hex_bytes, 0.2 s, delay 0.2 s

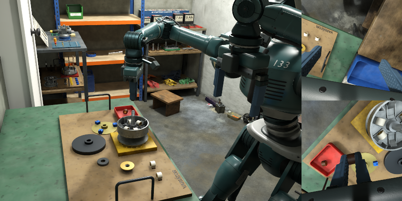R -50 440 1027, 0 100 -1, -20 -1 -98, 14. L 207 274 628, -1 100 -1, 48 0 -88, 110. Base. Camera 599, 1 41 91, 100 -4 0

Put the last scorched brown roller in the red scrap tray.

7416B79B2800800800FFF800800800800800800000800800800
